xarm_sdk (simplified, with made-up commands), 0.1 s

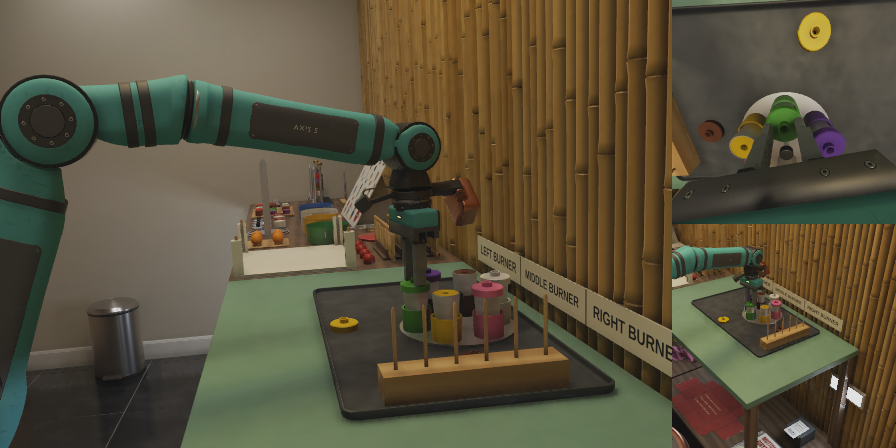R 677 414 907, 0 0 -100, -50 86 0, 31. Base. Camera 806 -617 1168, -25 96 -15, 97 24 -6
arm.set_servo_cartesian([677.5, 413.6, 906.5, -179.9, 0.0, -149.8])
arm.set_gripper_position(236)
base.move(0.0, 0.0, 0.0)

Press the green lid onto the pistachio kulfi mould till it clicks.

arm.set_servo_cartesian([665.6, 414.8, 922.7, -180.0, -0.2, -149.8])
arm.set_gripper_position(237)
base.move(0.1, 0.1, 0.0)
